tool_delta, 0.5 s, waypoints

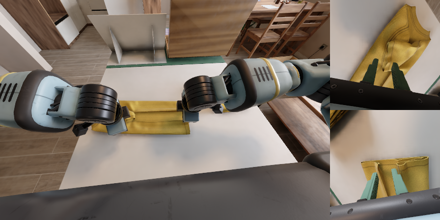R 87 394 273, 0 92 38, 0 38 -92, 31. L -171 377 218, -14 93 35, -35 -38 86, 32. Base. Head -6 54. Camera 1245, 0 81 58, 100 0 0

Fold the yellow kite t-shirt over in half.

R500495445469500500508 L501528456530494525508 B500500500
